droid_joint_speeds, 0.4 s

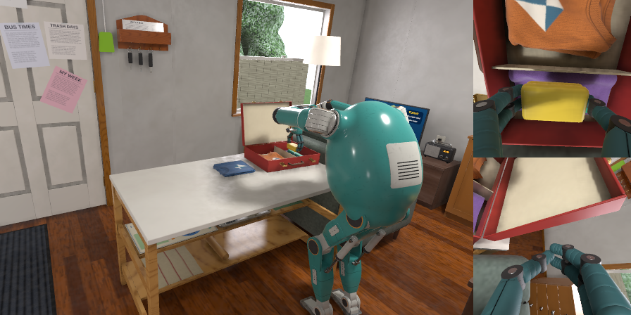R joints 94 43 -45 33 117 -50 -36, 817 -170 244, 58 68 -45, 58 5 81, 0, tips 0 -5 145, 12 5 146, -12 3 146. L joints 103 26 -71 64 -99 87 64, 580 -4 99, 1 1 -100, 100 9 1, 88, tips 0 56 145, 12 -49 146, -12 -49 147. Torso joints 407. Base. Camera -975 1093 684, 86 -38 -34, -39 -92 6

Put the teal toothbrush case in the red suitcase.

[0.00, 0.00, 0.00, 0.00, 0.00, 0.00, 0.00, 1.00, 0.000, 0.000, 0.000, 0.000, 0.000, 0.000, 0.000, 0.000, 0.000, -0.03, -0.02, -0.02, -0.03, -0.02, -0.04, -0.01, 0.42, 0.000, 0.000, 0.000, 0.000, 0.000, 0.000, 0.000, 0.000, 0.000, 0.000, 0.000, 0.000, 0.000]
